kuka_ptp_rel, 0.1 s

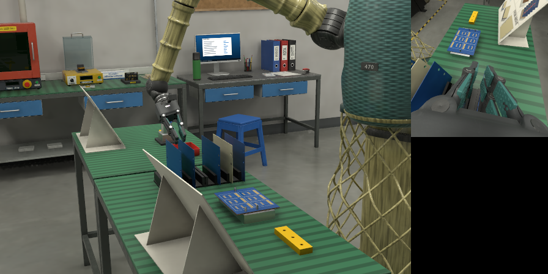R joints 128 34 -29 100 -127 61 34, 590 -533 1007, 20 69 -69, 87 -45 -20, 16. Torso joints 819. Base. Camera 1854 771 1468, -71 -66 -25, -68 74 -2

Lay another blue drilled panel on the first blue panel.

PTP_REL {A1 0.67, A2 1.14, A3 -0.92, A4 -0.09, A5 0.39, A6 -0.72, A7 -2.64}
